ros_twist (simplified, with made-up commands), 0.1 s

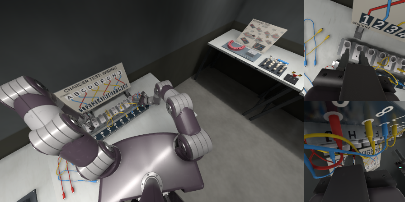R 528 74 110, 37 85 -38, -92 40 0, 11. L 365 431 184, 37 29 -88, 61 -79 -1, 32. Base. Camera 11 -9 908, 52 -8 -85, -15 -99 0

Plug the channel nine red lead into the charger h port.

right_twist: {linear: {x: 0.032, y: 0.027, z: 0.002}, angular: {x: 0.00, y: 0.00, z: 0.00}}
right_gripper: {position: 0.000}
left_twist: {linear: {x: 0.000, y: 0.000, z: 0.000}, angular: {x: 0.00, y: 0.00, z: 0.00}}
left_gripper: {position: 0.032}
cmd_vel: {linear: {x: 0.000, y: 0.000}, angular: {z: 0.00}}
